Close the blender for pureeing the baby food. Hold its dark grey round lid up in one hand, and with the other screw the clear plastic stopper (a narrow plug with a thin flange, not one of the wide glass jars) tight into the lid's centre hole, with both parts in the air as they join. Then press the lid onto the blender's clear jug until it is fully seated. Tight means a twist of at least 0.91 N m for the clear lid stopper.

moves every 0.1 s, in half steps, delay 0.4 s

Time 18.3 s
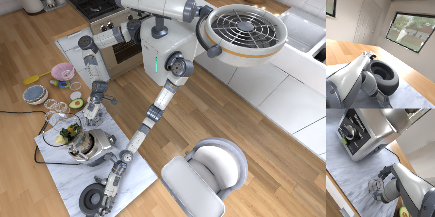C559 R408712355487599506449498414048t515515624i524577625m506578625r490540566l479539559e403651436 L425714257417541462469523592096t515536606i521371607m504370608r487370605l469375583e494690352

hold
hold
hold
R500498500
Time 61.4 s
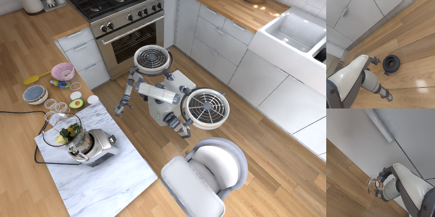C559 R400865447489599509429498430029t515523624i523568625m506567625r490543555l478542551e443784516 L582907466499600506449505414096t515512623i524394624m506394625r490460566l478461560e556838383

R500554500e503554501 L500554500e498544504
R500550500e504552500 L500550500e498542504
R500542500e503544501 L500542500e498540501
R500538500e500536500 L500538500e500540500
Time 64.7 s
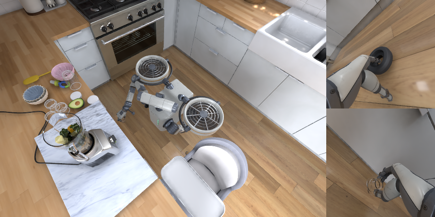C559 R400892447489599509429498430029t516523624i523568625m507566625r490543555l478542551e443811516 L589947478499600506449505414096t515512623i524394624m506394625r490460566l478461560e556861405

Lt500494501i500509501m500506500
L499500498502500499500
L498500497t500493501i500507500m500506500
L497502495502500499500i500499500m500506500
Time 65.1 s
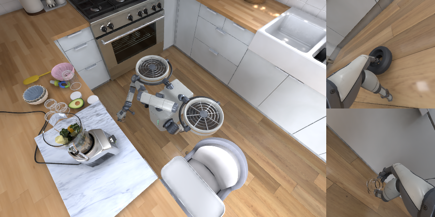C559 R400892447489599509429498430029t515523624i523568625m507566625r490543555l478542551e443811516 L589948478499600506449505414096t515512623i524394624m506394625r490460566l478461560e555860407

L500500496502500496500m500506500
L498500497m500506500
L495500496503500498500t500500499m500501500
L497500495t500499499i500501500
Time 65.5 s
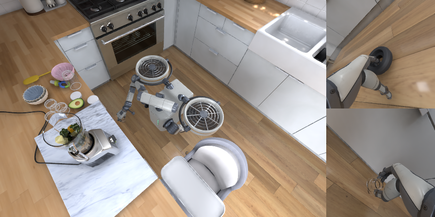C559 R400892447489599509429498430029t515523624i523568625m507566625r490543555l478542551e443811516 L589948478499600507449506414090t515507624i524403625m506400625r490460566l478461560e555861406

L497502495502502496500t500496500
L497502495t500495500e498504492
L495500496503500498500t499495500
L498500497t499495500
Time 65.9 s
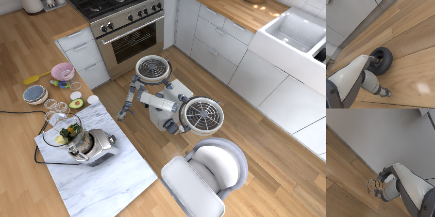C559 R400892447489599509429498430029t515523624i523568625m507566625r490543555l478542551e443811516 L589948477501600509449508414086t515503625i524400625m506405625r490460566l478461560e554862404

L497502495502500496500t500495500
L497500495t500496500
L495500496502500496500t500496500
L498500497t500496500e501502493
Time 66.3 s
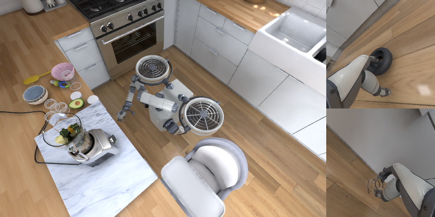C559 R400892447489599509429498430029t515523624i523568625m507566625r490543555l478542551e443811516 L588948476503599511449511415081t515498624i524401625m506404625r490460566l478461560e554863401

L496502498503500498500t500496500e503500494
L498500497t500496500
L496500493501500497500t500497500
L497500495502500496500t500497500
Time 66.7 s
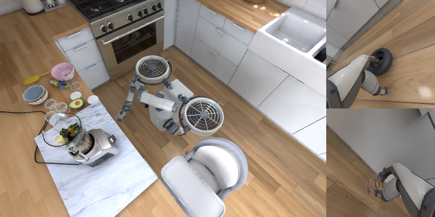C559 R400892447489599509429498430029t515523624i523568625m507566625r490543555l478542551e443811516 L588948475506599512449514415076t515493624i524401625m506404625r490460566l478461560e552865399

L497502495t500497500
L497500495503500498500e501500493
L498500497502500496500t500498500e501500493
L498500497502500496500t500498500e497504495
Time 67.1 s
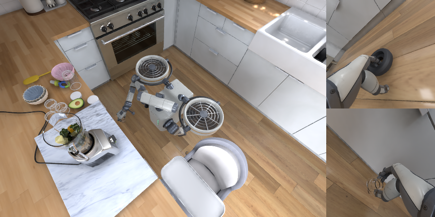C559 R400892447489599509429498430029t515523624i523568625m507566625r490543555l478542551e443811516 L587948474507599514449516415071t515489624i524401625m506404625r490460566l478461560e552865398

L495500496i500504501m500503501l501500499e496504493
L498500497502500499500t500489498i500509501m500508500r500500498l501500498e499502494
L499502498t501477495i499515501m500514499r500500497l501500497e501500497
L499502498502500499500t502472493i499516501m500516498r500500497e501500497
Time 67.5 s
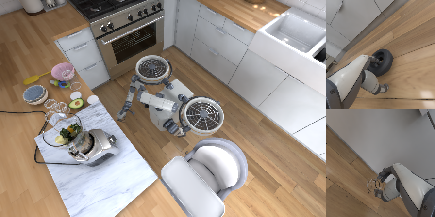C559 R400892447489599509429498430029t515523624i523568625m507566625r490543555l478542551e443811516 L586949473509598516450519416068t515486625i524401625m506404625r490460566l478461560e551866396

L499500498t502481495i499512501r500500497l501500497
Lt502483495i499515498m500515498r500500497
Lt501488496i500514497m500513498r500500497l501500498
Lt501486495i500515496m500515497r500500497l500500498
